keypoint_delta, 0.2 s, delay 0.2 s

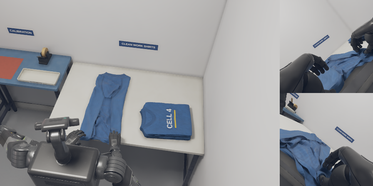R -124 1613 972, -4 81 58, -6 -58 81, 22, tips 15 30 124, 21 66 125, 4 67 125, -13 64 122, -28 66 110. L -321 1572 935, 34 77 54, -41 64 -64, 50, tips 15 -14 125, 21 -79 125, 4 -79 125, -13 -80 122, -28 -81 110. Base. Camera 2444, 3 76 65, 100 -4 0

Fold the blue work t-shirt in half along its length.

R499500501500500497501512486t500503501i500495500m500494500r500497500l500497500 L500500500497503497501497503t500500500i500500500m500500500r500500500l500500500 B500500500
